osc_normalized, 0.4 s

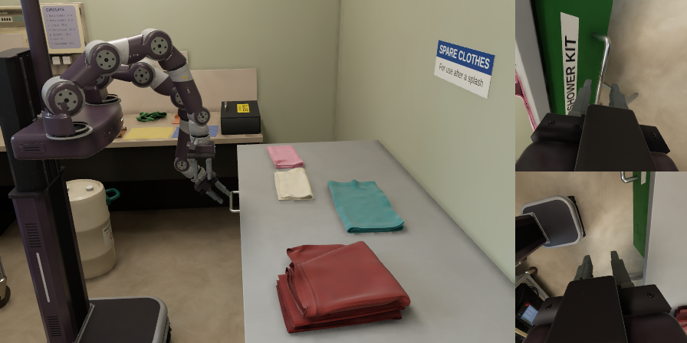R 429 -2 899, -1 -1 -100, 100 -1 -1, 36. L 492 203 713, 70 0 -71, -71 0 -70, 36. Base. Camera 563 -1514 1534, 4 92 -38, 100 -5 -2

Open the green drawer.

[0.000, 0.000, 0.000, 0.000, 0.000, 0.000, 0.23, 0.139, -0.003, -0.176, 0.000, 0.000, 0.000, 0.24, 0.000, 0.000, 0.000]
